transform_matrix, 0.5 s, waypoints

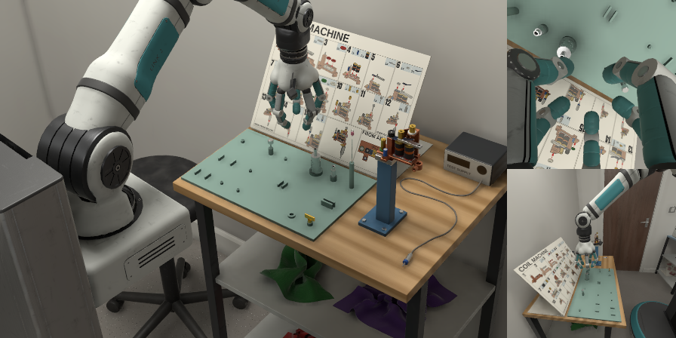R 685 158 149, 0 0 -100, 23 97 0, 53, tips 0 -41 147, 30 -10 147, 19 25 147, -18 25 147, -31 -10 147. Base. Camera -444 -944 1162, 54 60 -59, 71 -70 -6
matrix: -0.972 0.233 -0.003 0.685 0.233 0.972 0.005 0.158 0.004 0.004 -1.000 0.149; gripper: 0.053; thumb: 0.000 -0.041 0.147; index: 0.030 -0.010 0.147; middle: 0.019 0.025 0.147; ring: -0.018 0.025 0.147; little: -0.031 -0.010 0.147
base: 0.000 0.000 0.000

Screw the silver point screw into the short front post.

matrix: -1.000 0.028 -0.002 0.688 0.028 1.000 0.004 0.241 0.002 0.004 -1.000 0.085; gripper: 0.026; thumb: 0.000 -0.024 0.147; index: 0.019 -0.006 0.146; middle: 0.012 0.016 0.146; ring: -0.012 0.016 0.147; little: -0.018 -0.006 0.146
